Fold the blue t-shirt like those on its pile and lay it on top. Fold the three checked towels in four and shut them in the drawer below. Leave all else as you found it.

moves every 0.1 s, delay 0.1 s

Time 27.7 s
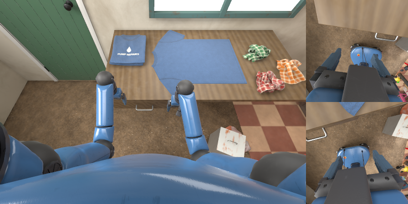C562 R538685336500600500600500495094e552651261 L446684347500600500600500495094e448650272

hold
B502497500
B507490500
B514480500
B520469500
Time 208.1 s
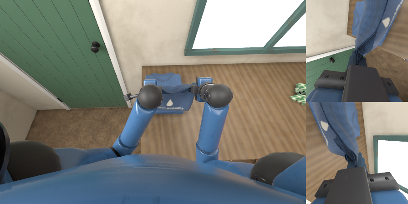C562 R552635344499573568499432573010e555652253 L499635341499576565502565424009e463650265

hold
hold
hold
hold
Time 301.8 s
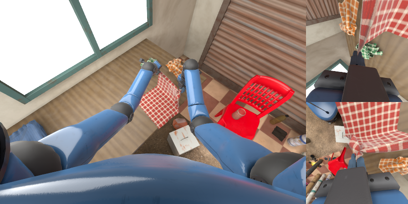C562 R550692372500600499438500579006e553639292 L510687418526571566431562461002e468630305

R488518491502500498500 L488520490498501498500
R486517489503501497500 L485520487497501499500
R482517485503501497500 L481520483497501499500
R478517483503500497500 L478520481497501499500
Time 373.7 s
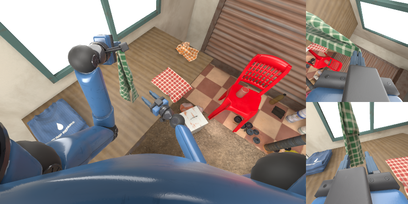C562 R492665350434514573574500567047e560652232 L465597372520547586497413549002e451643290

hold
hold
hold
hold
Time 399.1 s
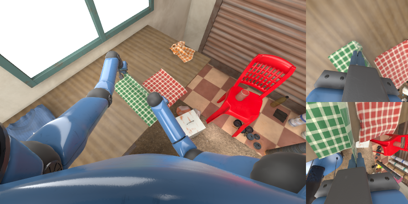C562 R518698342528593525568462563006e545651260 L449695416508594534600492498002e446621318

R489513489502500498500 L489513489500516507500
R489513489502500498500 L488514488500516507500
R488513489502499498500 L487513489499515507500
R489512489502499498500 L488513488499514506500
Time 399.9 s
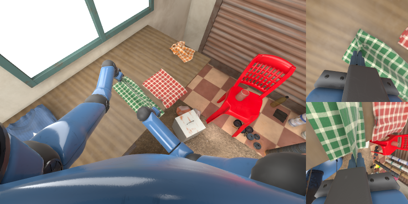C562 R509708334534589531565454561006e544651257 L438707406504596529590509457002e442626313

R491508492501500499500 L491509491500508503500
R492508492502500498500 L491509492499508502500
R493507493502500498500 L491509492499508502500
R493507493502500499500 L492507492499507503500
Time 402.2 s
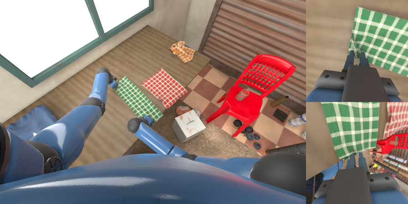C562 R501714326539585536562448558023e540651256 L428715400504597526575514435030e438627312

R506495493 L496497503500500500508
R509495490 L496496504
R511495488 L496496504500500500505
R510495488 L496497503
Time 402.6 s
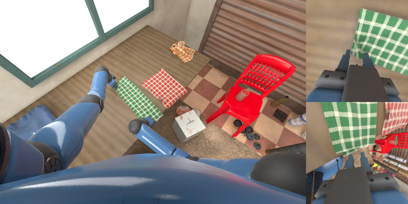C562 R504712322538585536562448558023e545652252 L427714401504597526575514435047e437624314

R509496490 L497497503
R506498494
L500499500
hold
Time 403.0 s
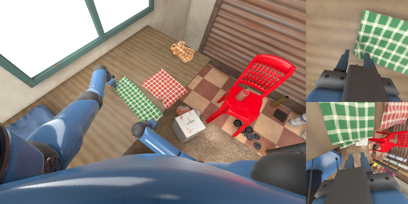C562 R507711319538585536562448558023e548652250 L426713402504597526575514435047e436623315

hold
L501502500501500500500
L502505500
L502507499502500501500
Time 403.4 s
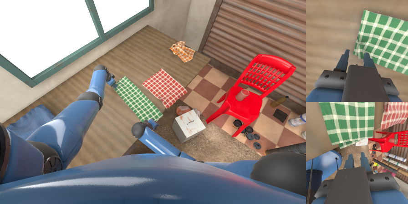C562 R507711319539585536562448558023e548652250 L426713402504596526575515435047e436623315

L501506500503500502500
L498504502503500502500
L495500505504500502500
L488499509506500502500
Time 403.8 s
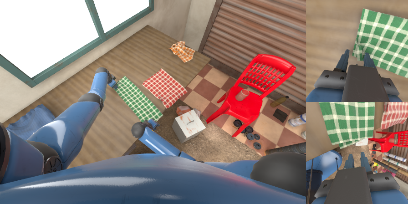C562 R507711319539585536562448558023e548652250 L426716403501595530574519436047e437625314

L483499513506499502500
L482498515506499502500
L485497512506500502500
L491495507504500502500
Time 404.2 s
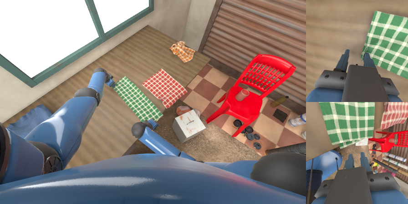C562 R507711319539585536562448558023e548652250 L419715408498592539574527439047e433617320

L498490503502500501500
L501481501
L502476500
L502476501
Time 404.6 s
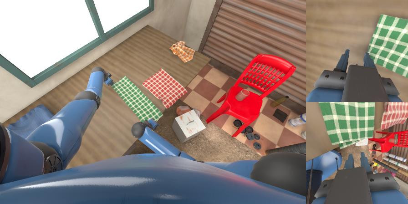C562 R507711319539585536562448558023e548652250 L418709410497591542574530439047e435626312

L502479501
L501487501
hold
hold
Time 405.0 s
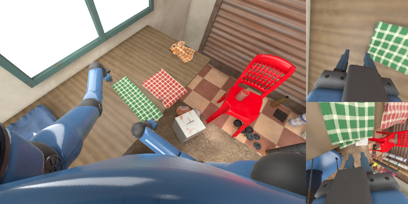C562 R507711319539585536562448558023e548652250 L418702410497591541574530439047e435628310

R501494499 L501497498500501501500
R502488498 L503493495500502501500
R502485498 L504491492500503501500
R502484498 L504491491500504501500
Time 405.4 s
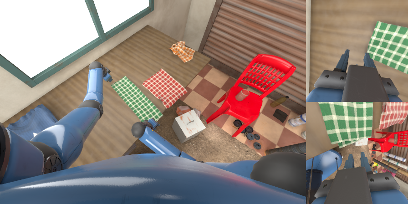C562 R508707318538585536562448558023e549652249 L419700409497591542572531438047e436631307

R503483497 L505490491500505502500
R503483497 L505489490500505502500
R504483497501504502500 L505488489500505502500
R506483496502508504503 L506487489500505502500
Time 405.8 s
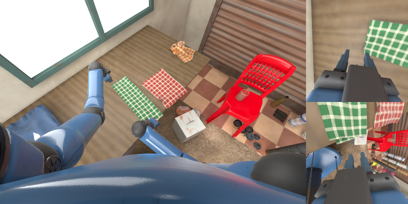C562 R509700317538585536563448558023e550653248 L421695404498591542567533433047e438636301

R508483497503510505500 L507487488500505502500
R510483499503512506504 L507487487500506502500
R512482501503513507500 L506486487500506502500
R515482503503513508506 L507485487500506502500
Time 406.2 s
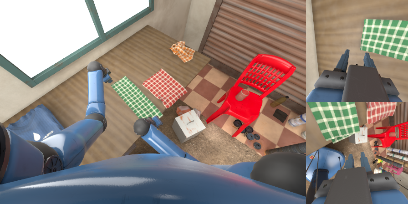C562 R512693316536587533576452544027e553653246 L424690399498591542560535428047e439640295

R519482506504513508500 L507485486500507502500
R522482508504514508500 L507484486500507503500
R525482510504515508500 L508484486500506503500
R528482512504514508503 L508484486499507502497
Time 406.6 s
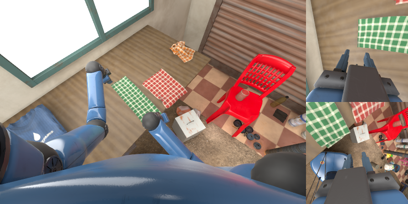C562 R521685319531590531589461524030e555653244 L427683393499590543551537422047e441643290

R531483514503514508500 L507484485499507502500
R533483516503514508500 L507484485500507503500
R535484518504514507500 L507484486500507503500
R538485520504514507504 L507484486500506502500
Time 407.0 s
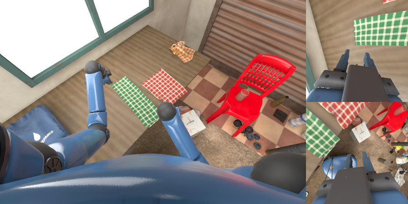C562 R535677326526592529596472502033e556653244 L430676386500591542540539417044e442645285

R540486521504514507500 L508485486500506502500
R540487522504514507500 L508485487500506502500
R541488524503513507500 L507485487499506502500
R542489524503512507503 L506486487499506502500
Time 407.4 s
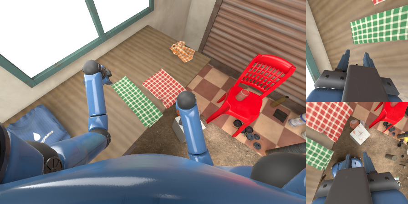C562 R553671335522593529597484480037e555653250 L433669380501591542531540414044e443646282

R542490524503512507500 L506487488500506503500
R541491524503511506500 L506487489500506502500
R540493523503511505500 L505488489500505502500
R538494522503510505500 L505489490500505502500
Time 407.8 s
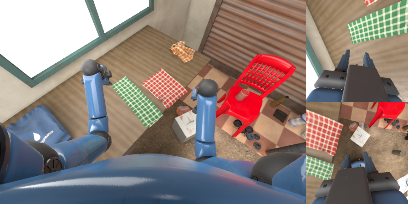C562 R571667346517594530593495463040e557651260 L436663375501591542522541411044e444647280

R536494521503509505500 L505490491500504501500
R534495519502508504503 L504490492500504501500
R531496518502508504500 L504491492500504501500
R527497516502507503500 L503493494499503501500
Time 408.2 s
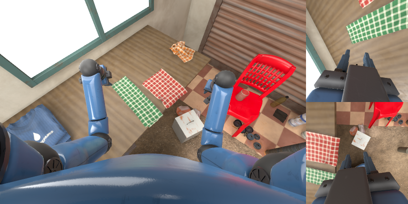C562 R587665354514594531587503451040e563649270 L438658371502591542515542410044e444648279

R516498509501504502500 L502496496
hold
hold
hold
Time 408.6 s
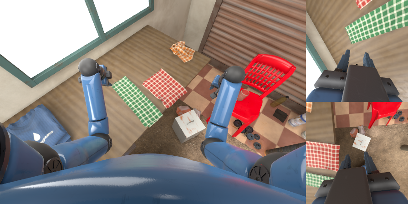C562 R593665358513594531584506446043e564648272 L439657370502591542513541410044e444648279

hold
hold
hold
hold
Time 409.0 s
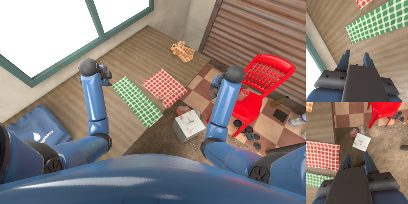C562 R593664358513594531584506447043e564648272 L439657370502591542513541410044e445648279

B500500501
B503498507
B509494519
L500500501 B516490533
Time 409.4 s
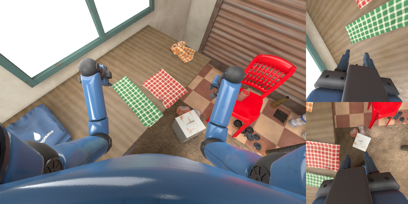C562 R593664358513594531584506447043e565648274 L439657370502591542513541410044e445648280

B522486546
B527483556
B530481564
B533480570
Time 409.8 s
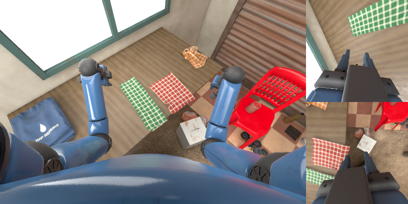C562 R593665358513594531584506447043e564648276 L438657370502591542513541410044e444648279

B534480574
B534480573
B532480570
B530481565
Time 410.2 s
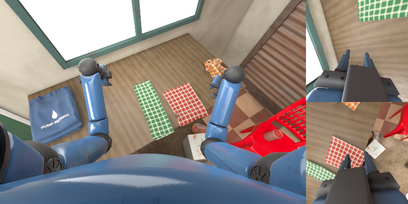C562 R593665358513594531584506447043e564648276 L438657370502591542513541410044e444648279

B527484558
R500499499 B522487548
B516490535
B510493522
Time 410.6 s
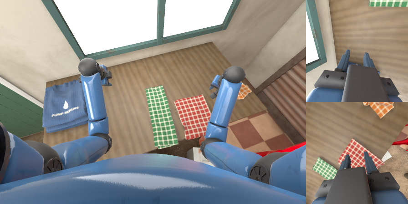C562 R592665357513594531584506447043e564648273 L438657369502591541513541410044e444648278

B504497509
hold
hold
hold
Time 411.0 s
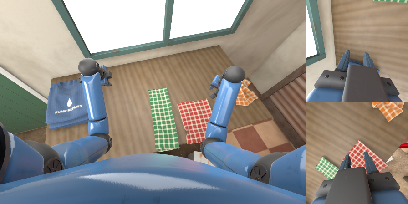C562 R593665358513594531584506447043e564648272 L439657370502591542513541410044e445648279

hold
hold
hold
R500504500e500504500 L500503500e500504500
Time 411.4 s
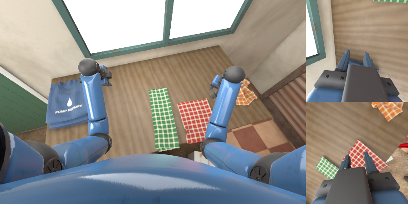C562 R593665358513594531584506447043e564648272 L439657370502591542513541410044e445648279

R500510499e500510500 L500510499e500510500
R500516499e500517500 L500517499e500517500
R500522500e500521499 L500522500e500521499
R500526500e499522498 L500526500e500522498
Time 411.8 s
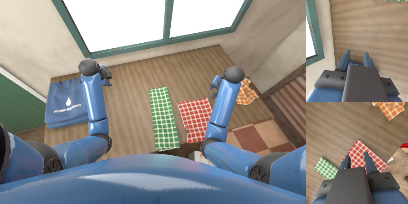C562 R593665358513594531584506447043e564649272 L439658370502591542513541410044e445649279

R500524500e499521498 L500525500e500522498
R500521500e500521500 L500521500e500521499
R500519500e500521500 L500518499e500520501
R500520499e500521500 L500519499e500520500
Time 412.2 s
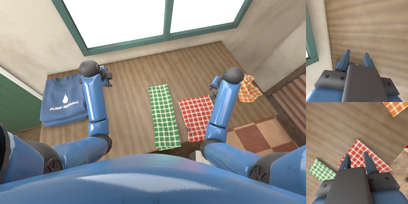C562 R593666358513594531584506447043e564649272 L439659370502591541513541410044e445649278

R500519500e500520500 L500519500e500520500
R500519500e500520500 L500520500e500520500
R500519500e500520500 L500520500e500520500
R500520500e500520500 L500520500e500520500
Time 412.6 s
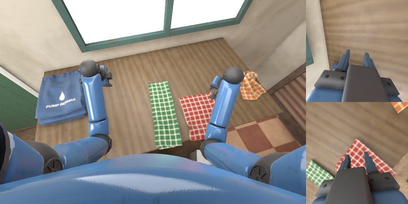C562 R593666358513594531584506447043e564649272 L439659370502591542513541410044e445649278

R500517500e500520501 L500516500e500520502
R500510500e501517503 L500510500e500516504
R500503500
hold
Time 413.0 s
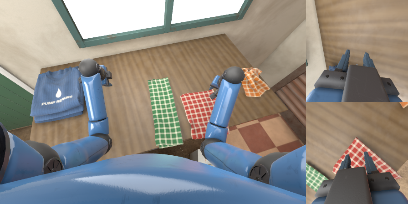C562 R593664358513594531584506447043e564648273 L439657370502591542513541410044e445648279

hold
hold
hold
R508500501499503501500
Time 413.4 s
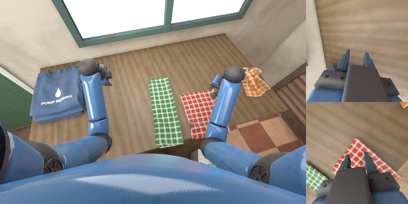C562 R593664358513594531584506447043e564648273 L439657370502591542513541410044e445648279

R516500502499507502500
R522500502499510502500
R524501502498511502500
R526500503498512503500
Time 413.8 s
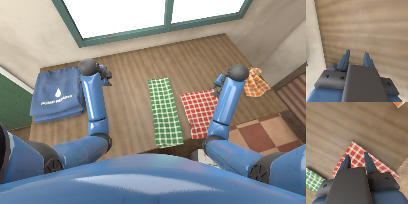C562 R600665359514595528578507437043e568646276 L439657370502591542513541410044e445648279

R529501503498513503500
R531501503498514503500
R532500503498515503500
R533500503498516503500
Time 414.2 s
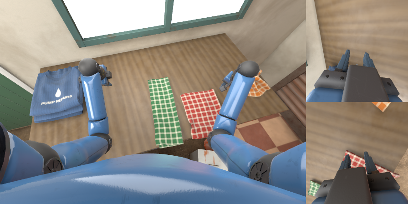C562 R613665360514597522563508423043e575642283 L439657370502591542513541410044e445648279

R533501503497517503500
R533501503497517503500
R533501503498517504500
R532502503498516504500
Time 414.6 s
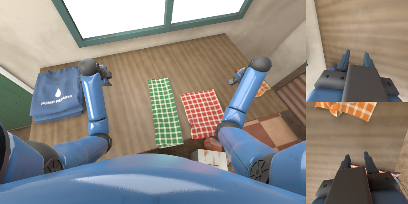C562 R628665361514598514540508409043e583636289 L439657370502591542513541410044e445648279

R531503503498514503500
R529506502498512502500
R527508502498511502500
R525510502498511503500
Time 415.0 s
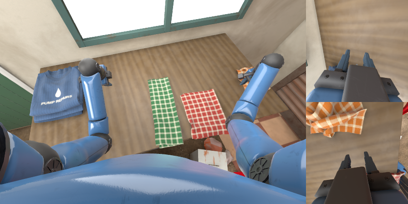C562 R641668362511599508520506402043e591628295 L439657370502591542513541410044e445648279

R523511501498510503500
R520511501499509502500
R518511501499508501500
R516510501499507501500
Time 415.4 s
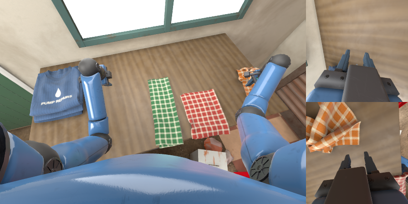C562 R651673363508600504505504400043e598621298 L439657370502591542513541410044e445648279

R513507501499506501500
R507504501500503501500
hold
hold
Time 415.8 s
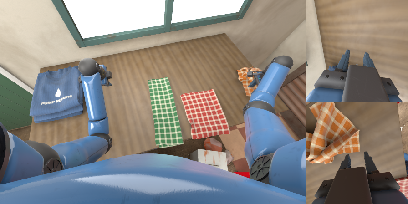C562 R655676364506600503498503400043e601617300 L439657370502591542513541410044e445648279

hold
hold
R502505502500501501500
R504511503500502502503
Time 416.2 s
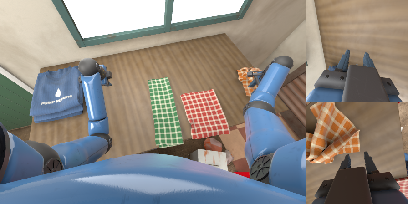C562 R655676364506600503498503400043e602616300 L439657370502591542513541410044e445648279

R505515504499503503500
R504516504499504504500
R502516502500503503500
R501516500
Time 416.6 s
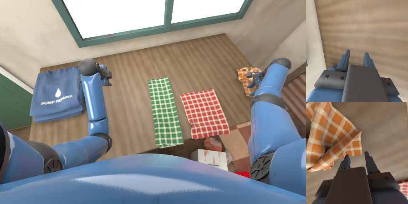C562 R657683365501600501493501400046e607606305 L439657370502591542513541410044e445648279

R500513499500500501500
R499509499
R499505499
Re498503498
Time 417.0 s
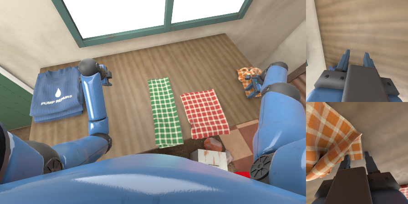C562 R657688365500600502493502400046e609598308 L439657370502591542513541410044e445648279

hold
hold
R499502499500500500491
Re501496502
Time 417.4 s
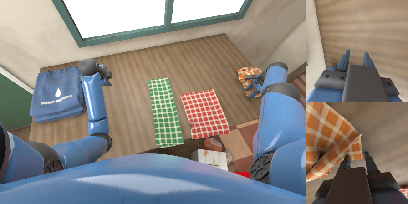C562 R657688365500600502493502400046e609601307 L439657370502591542513541410044e445648279

hold
hold
hold
hold
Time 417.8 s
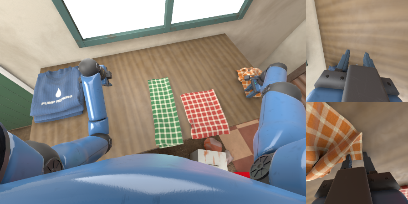C562 R657688365500600502493502400037e610598308 L439657370502591542513541410044e445648279

R500502499499500500490
hold
hold
hold
R499502499499500501490
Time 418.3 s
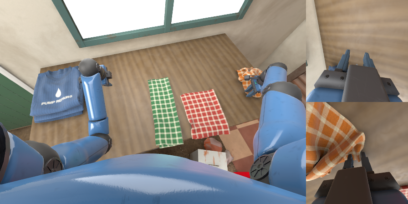C562 R657688365501600502493502400027e610598308 L439657370502591542513541410044e445648279

R499502499499500501490e501498501
Re501497500
hold
hold
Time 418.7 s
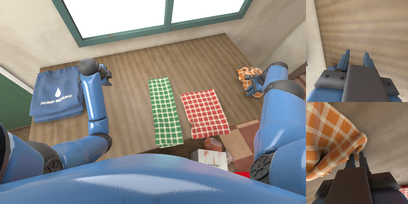C562 R657687365500600502493502400017e610596308 L439656370502591542513541410044e445648279

R500502498500500500491
R500502498500500500491e499501499
hold
hold
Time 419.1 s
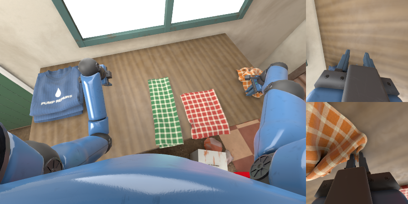C562 R657688365500600502493502400008e610597308 L439657370502591542513541410044e445648279

hold
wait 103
R500497500e495517495
R500491499e490532489
R499487497500500499495e488536486
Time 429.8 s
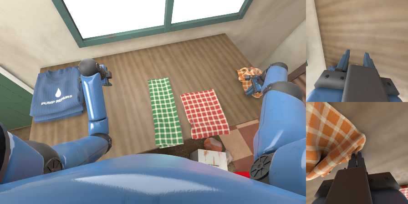C562 R657687365500600502493502400007e608604306 L439657370502591542513541410044e445648279

R498486495501500498500e488534485
R497488492504498497500
R495490489506497495500
R493492483506497494500
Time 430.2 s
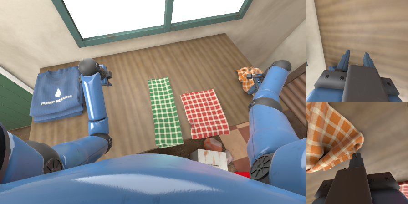C562 R656681363504600506494506400002e601620297 L439657370502591541513541410044e445648279

R490493478507496493500
R488494474507496493500
R486494470507497494500
R485495469507497494500
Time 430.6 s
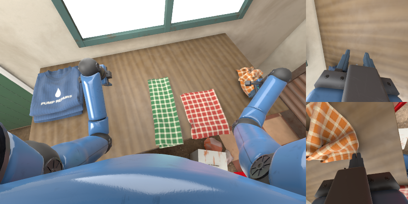C562 R651678353513598517501517401002e590637282 L439657370502591542513541410044e445648279

R485497469506497495500
R486498471505497496500
R488499475504498496500
R493500485
